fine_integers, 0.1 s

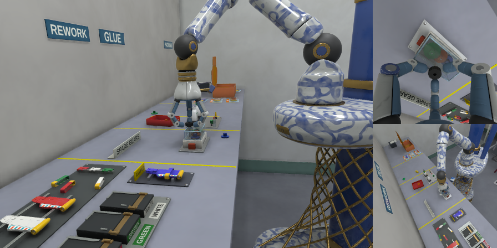R 496 -91 65, 1 0 -100, 37 93 0, 34, tips 0 -25 132, 22 13 133, -22 13 133. Base. Camera 746 699 282, -28 -93 -25, -95 30 -4
49619,-9054,6485,5846,30808,47,3422,0,-2466,13204,2222,1251,13292,-2175,1269,13250,0,0,0

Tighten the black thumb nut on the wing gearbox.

49581,-8984,6465,-1409,31339,5,3440,0,-2473,13180,2215,1241,13299,-2196,1286,13263,-3,-4,0
